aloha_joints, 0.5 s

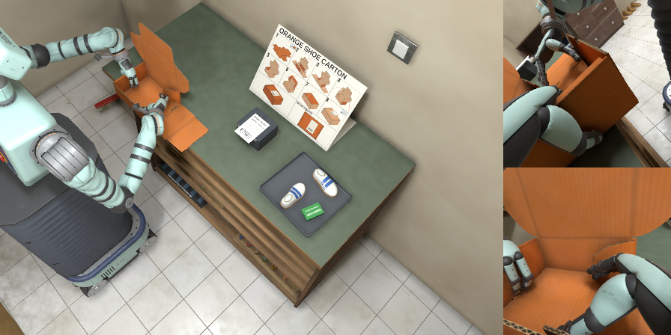R joints 14 14 -18 108 54 -61 57, 468 -37 40, 1 79 -61, 100 -1 0, 81, tips 14 -5 104, 18 89 104, 4 90 105. L joints 42 30 -29 85 106 -98 -23, 472 106 16, -8 -1 -100, 0 100 -1, 3, tips 13 -28 104, 17 -44 104, 4 -45 103. Torso joints 245. Base. Camera -51 -1024 1503, 36 31 -88, 70 -71 4
[0.728, 0.526, -0.506, 1.477, 1.845, -1.707, -0.409, 0.04, 0.013, -0.028, 0.104, 0.017, -0.044, 0.104, 0.004, -0.045, 0.103, 0.245, 0.240, -0.307, 1.883, 0.950, -1.065, 1.000, 1.00, 0.014, -0.005, 0.104, 0.018, 0.089, 0.104, 0.004, 0.090, 0.105, 0.245, 0.000, 0.000, 0.000]

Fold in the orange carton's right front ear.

[0.718, 0.519, -0.507, 1.460, 1.839, -1.702, -0.429, 0.00, 0.016, -0.055, 0.092, 0.016, -0.026, 0.095, 0.004, -0.041, 0.101, 0.250, 0.404, -0.231, 1.845, 1.169, -1.022, 0.895, 1.00, 0.013, -0.006, 0.103, 0.018, 0.089, 0.104, 0.004, 0.090, 0.106, 0.244, 0.000, 0.000, 0.000]
